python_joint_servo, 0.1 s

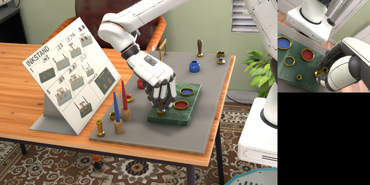R joints -19 22 95 -28 121 158, 448 169 820, 0 1 -100, -100 5 0, 9, tips 22 50 177, 35 80 179, 8 80 178, -14 61 80, -31 59 72. Torso joints 322. Camera -6 1199 1513, 40 -77 -50, -91 -41 -8
arm.servo_j([-0.334, 0.382, 1.658, -0.485, 2.110, 2.762])
arm.gripper.move(0.009)
arm.move_thumb(0.022, 0.050, 0.177)
arm.move_index(0.035, 0.080, 0.179)
arm.move_middle(0.008, 0.080, 0.178)
arm.move_ring(-0.014, 0.061, 0.080)
arm.move_little(-0.031, 0.059, 0.072)
torso.move(0.322)

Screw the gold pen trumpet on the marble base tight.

arm.servo_j([-0.427, 0.392, 1.643, -0.685, 2.169, 2.498])
arm.gripper.move(0.021)
arm.move_thumb(0.022, 0.044, 0.176)
arm.move_index(0.035, 0.089, 0.179)
arm.move_middle(0.008, 0.087, 0.178)
arm.move_ring(-0.014, 0.061, 0.083)
arm.move_little(-0.031, 0.058, 0.075)
